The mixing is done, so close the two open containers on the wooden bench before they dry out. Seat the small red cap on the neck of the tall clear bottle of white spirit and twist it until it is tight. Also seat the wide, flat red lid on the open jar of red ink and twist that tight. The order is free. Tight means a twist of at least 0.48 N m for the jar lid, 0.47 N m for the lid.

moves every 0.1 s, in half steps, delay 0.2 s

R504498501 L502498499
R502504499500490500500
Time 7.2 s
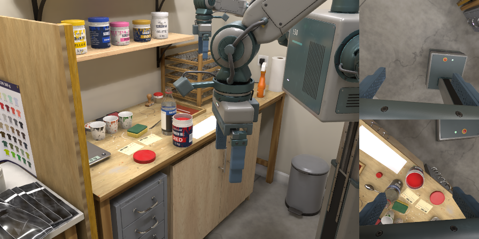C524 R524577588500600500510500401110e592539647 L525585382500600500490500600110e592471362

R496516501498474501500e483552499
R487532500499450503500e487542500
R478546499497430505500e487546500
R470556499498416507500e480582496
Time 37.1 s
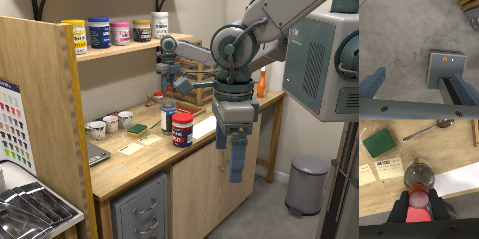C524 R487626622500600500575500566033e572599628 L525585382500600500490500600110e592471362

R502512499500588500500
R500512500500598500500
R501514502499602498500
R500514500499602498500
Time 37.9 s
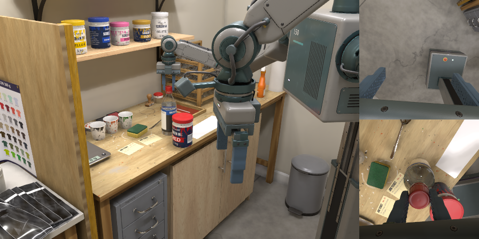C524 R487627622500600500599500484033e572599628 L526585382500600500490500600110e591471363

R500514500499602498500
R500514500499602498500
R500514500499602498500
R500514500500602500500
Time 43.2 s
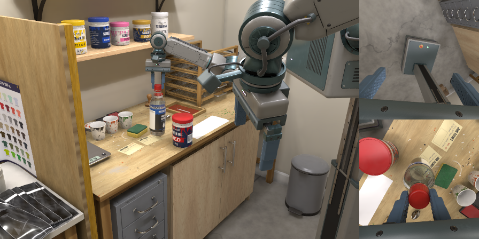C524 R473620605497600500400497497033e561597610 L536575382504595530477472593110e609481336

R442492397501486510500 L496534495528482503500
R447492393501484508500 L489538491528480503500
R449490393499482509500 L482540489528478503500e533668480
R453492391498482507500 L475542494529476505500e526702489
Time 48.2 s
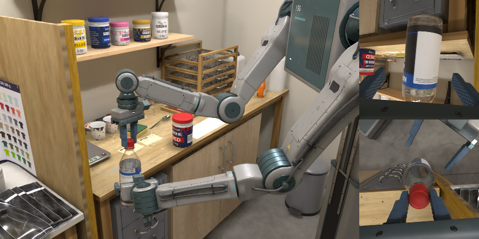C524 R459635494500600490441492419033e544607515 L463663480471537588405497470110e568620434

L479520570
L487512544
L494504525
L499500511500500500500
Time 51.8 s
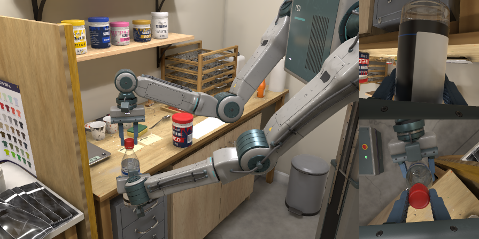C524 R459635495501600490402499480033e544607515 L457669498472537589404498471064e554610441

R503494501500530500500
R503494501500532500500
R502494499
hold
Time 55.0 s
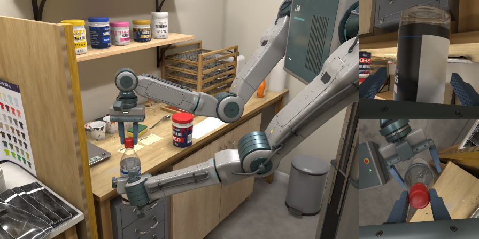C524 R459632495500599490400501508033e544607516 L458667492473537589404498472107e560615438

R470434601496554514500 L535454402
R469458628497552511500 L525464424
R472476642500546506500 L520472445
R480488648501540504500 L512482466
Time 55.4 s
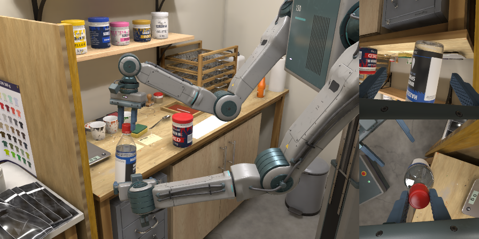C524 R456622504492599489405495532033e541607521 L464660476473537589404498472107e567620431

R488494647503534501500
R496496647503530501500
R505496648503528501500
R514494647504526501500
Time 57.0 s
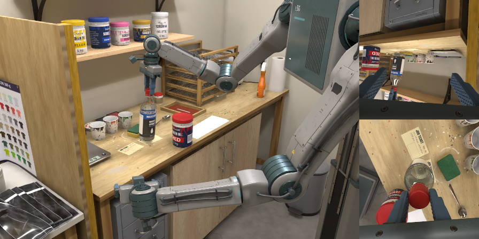C524 R468621596492600501441495581033e555602599 L466657469473537589404498472107e570621426

R575490599499516492500
R560494579500514494500
R545498559501510496500
R529508537
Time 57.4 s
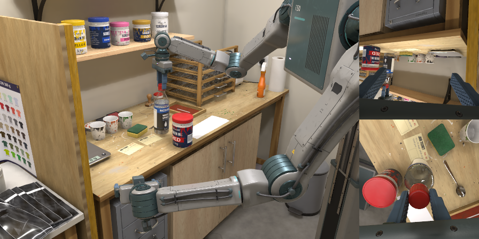C524 R480621615498600500447499585033e568593618 L466657469473537589404498472107e570621426

R516516518
R508522504
R506524498
R503520497
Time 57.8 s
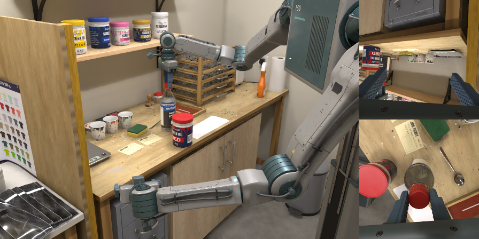C524 R486623623500600500451500587033e575588624 L466657469473537589404498472107e570621426

R503516497
hold
hold
R504502499
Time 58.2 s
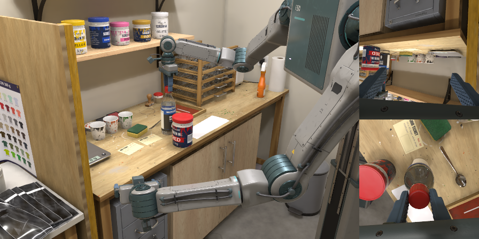C524 R486627623500600500451500587033e575589624 L466657469473537589404498472107e570621426

hold
hold
hold
hold
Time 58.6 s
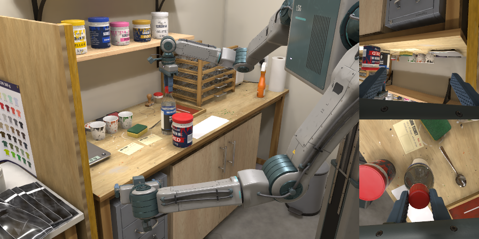C524 R486627623500600500451500587033e575589624 L466657469473537589404498472107e570621426

hold
L499498498
hold
hold
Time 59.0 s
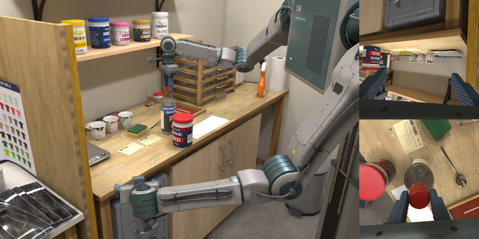C524 R486627623500600500451500587033e575589624 L466657469473537589404498472107e570621426

hold
R503498497
R503496497500500500527
hold
hold
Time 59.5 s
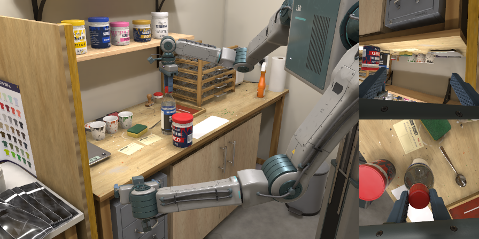C524 R486627623500600500451500587033e575589624 L466657469473537589404498472107e570621426

hold
hold
hold
R502492499
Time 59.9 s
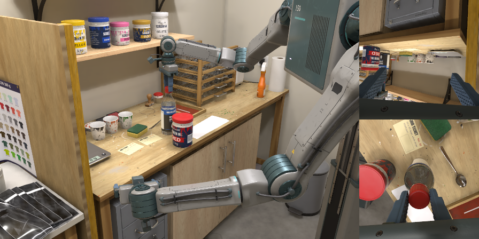C524 R486627623500600500451500587054e575589624 L466657469473537589404498472107e570621426

R502476499
R504456499
R512430492
R521412487
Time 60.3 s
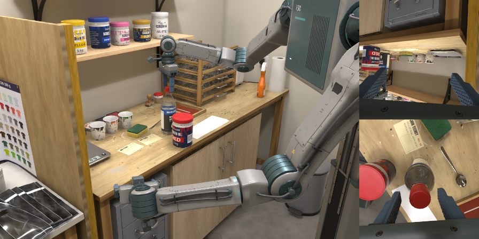C524 R486626623500600500451500587060e575589624 L466657469473537589404498472107e570621426

R526408483
R530418482
R524436484
R519454487
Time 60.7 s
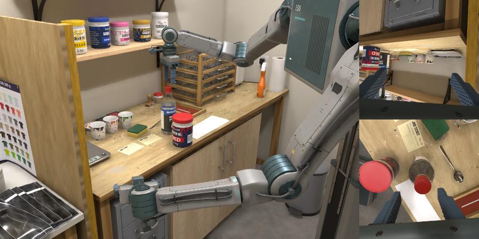C524 R489613621500600500451500587060e576581630 L466657469473537589404498472107e570621426

R512472492
hold
hold
hold
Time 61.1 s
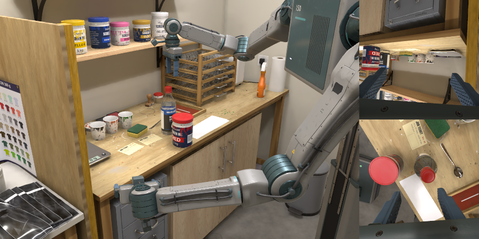C524 R491606619500600500451500587060e577577632 L466657469473537589404498472107e570621426

R504496499
hold
hold
hold
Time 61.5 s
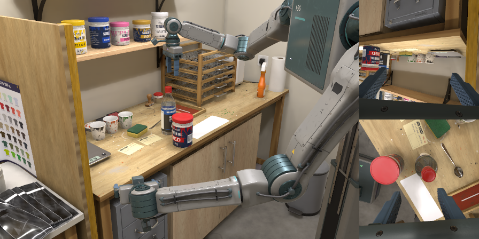C524 R491606619500600500451500587060e577577632 L466657469473537589404498472107e570621426

hold
hold
hold
hold
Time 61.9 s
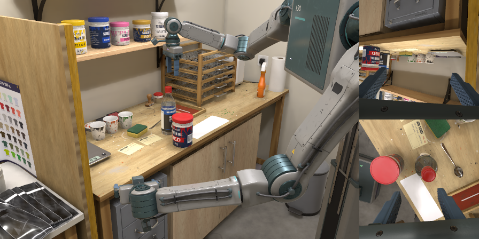C524 R491606619500600500451500587060e577577632 L466657469473537589404498472107e570621426

done
